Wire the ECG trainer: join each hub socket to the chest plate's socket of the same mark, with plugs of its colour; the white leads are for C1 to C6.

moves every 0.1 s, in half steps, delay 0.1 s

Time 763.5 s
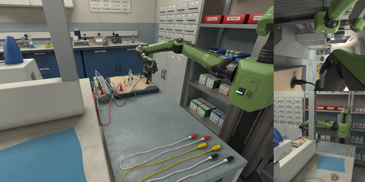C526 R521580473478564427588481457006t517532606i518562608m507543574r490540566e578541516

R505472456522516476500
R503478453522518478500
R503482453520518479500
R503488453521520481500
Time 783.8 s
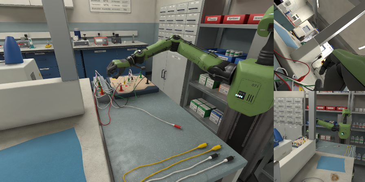C526 R464574438439576479449441437005t518532606i518562608m506543574r490541566e565535501

R545490471482472478500
R550492467486472477500
R557492461492472475500
R562490457496472474500
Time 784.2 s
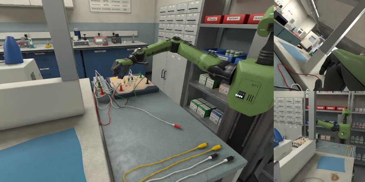C526 R474572431457580458452440435005t518532606i518562608m506543574r490541566e567537503

R569490452500474473500
R574492449503476472500
R579492447509478470500
R584494443513480468500
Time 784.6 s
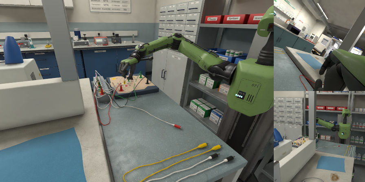C526 R489570421482586452454449427005t518532606i518562608m506543574r490541566e567530500

R588494440513486468500
R590494441513490470500
R585494445515496474500
R573498453512500479500
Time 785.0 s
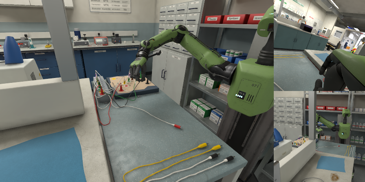C526 R508569408507591459453467418005t518532606i518562608m506543574r490541566e569518492

R545500471507502489500
hold
hold
hold
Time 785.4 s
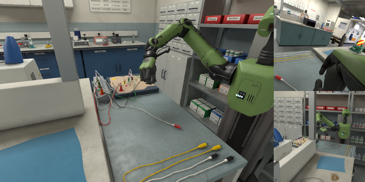C526 R518569402515593465450477416005t518532606i518562608m506543574r490541566e572510487

B500500501
B500500511
B500500528
B500500546
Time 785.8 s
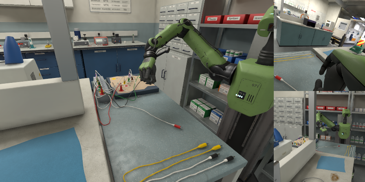C526 R518569401515592465451476416005t518532606i518562608m506543574r490541566e571511487

R501500496 B500500553
B500500548
B500500532
hold
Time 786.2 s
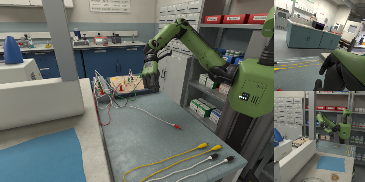C526 R522569381520592467463476410005t518532606i518562608m506543574r490541566e563511474

R499500503
hold
hold
hold
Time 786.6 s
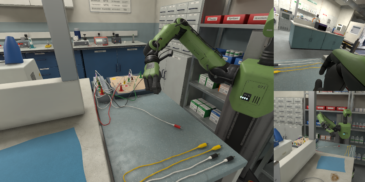C526 R523569379521592468465476409005t518532606i518562608m506543574r490541566e561511472

hold
R519522494504502492500
R538548488510504484500
R549568484514508479500
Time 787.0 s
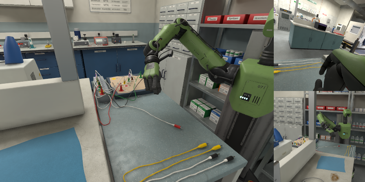C526 R524570378522592468464478409005t518532606i518562608m506543574r490541566e561511472

R551576483514512479500
R546580487515516480500
R539580489514516485500
R525570494512514492500
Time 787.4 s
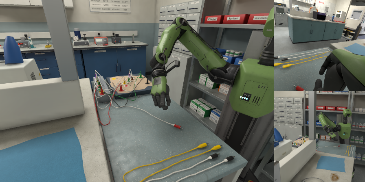C526 R535586376534591475454493411005t518532606i518562608m506543574r490541566e558510465

R514556498508512498500
R506532498
hold
R500500500500500500500
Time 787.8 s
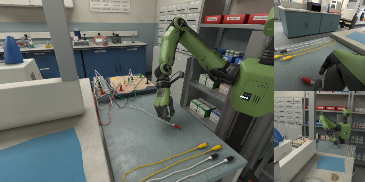C526 R538598375535591478447500415005t518532606i518562608m506543574r490541566e555511460

hold
R500496500
R500476500499498498500
R500452500498494494500
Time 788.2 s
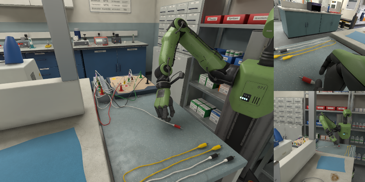C526 R538598375536591478447500415005t518532606i518562608m506543574r490541566e556511460

R501428502498494492500
R499414503498496492500
R497412503496498495500
R499422504497500497500e530474515
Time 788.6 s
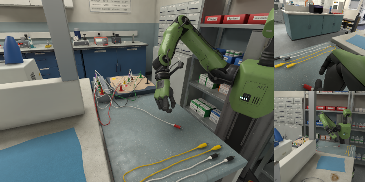C526 R538584375540589478450501413005t518532606i518562608m506543574r490541566e561507463

R499452503
hold
hold
R500502500
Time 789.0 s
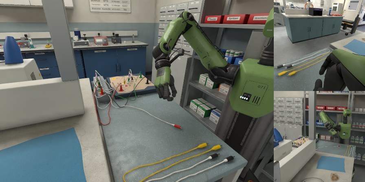C526 R538573376541588476450500414005t518532606i518562608m506543574r490541566e565503465

hold
B500500504
B500500509
B500500509
